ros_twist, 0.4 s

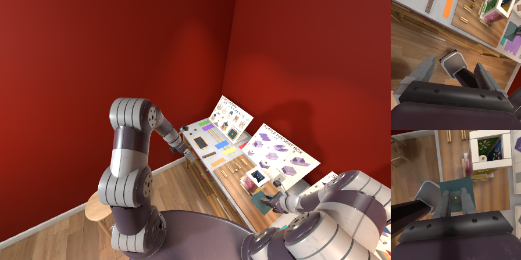R 317 -315 208, 34 31 -89, 69 -73 1, 27. L 430 135 345, 5 -41 -91, -63 -72 29, 94. Base. Camera 22 14 966, 70 13 -71, 18 -98 0

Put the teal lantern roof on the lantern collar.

right_twist: {linear: {x: 0.181, y: -0.002, z: 0.081}, angular: {x: 0.01, y: -0.01, z: -0.08}}
right_gripper: {position: 0.001}
left_twist: {linear: {x: 0.000, y: 0.001, z: 0.000}, angular: {x: 0.00, y: 0.00, z: 0.00}}
left_gripper: {position: 0.094}
cmd_vel: {linear: {x: 0.000, y: 0.000}, angular: {z: 0.000}}
